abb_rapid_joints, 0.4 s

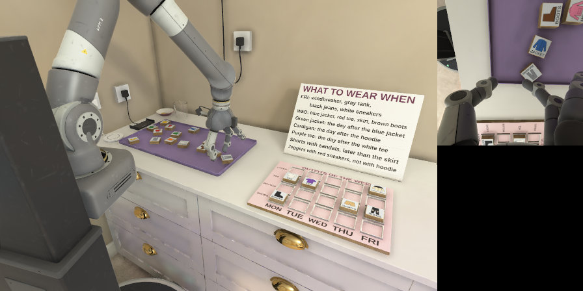R joints 4 30 -38 120 23 49 -61, 437 -251 80, 5 8 -100, 95 -32 2, 50, tips 0 -38 176, 30 124 158, 0 36 178, -30 125 157. Torso joints 732. Base. Camera -382 -500 533, 85 26 -45, 27 -96 -4
MoveAbsJ [3.8,29.8,-38.5,120.4,23.0,49.1,-61.2], vmax, fine, tool0;
g_MoveTo 50.3;
Set_thumb [0.0,-37.9,176.0];
Set_index [30.3,123.7,158.0];
Set_middle [0.0,35.7,178.0];
Set_ring [-30.3,124.7,157.1];
Set_torso [732.1];
Set_base [0.0,0.0,0.0];

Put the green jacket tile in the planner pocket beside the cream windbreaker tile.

MoveAbsJ [-7.8,30.3,-36.5,119.3,26.9,49.0,-49.6], vmax, fine, tool0;
g_MoveTo 50.7;
Set_thumb [0.0,-37.5,175.9];
Set_index [30.3,124.2,157.8];
Set_ring [-30.3,124.2,157.4];
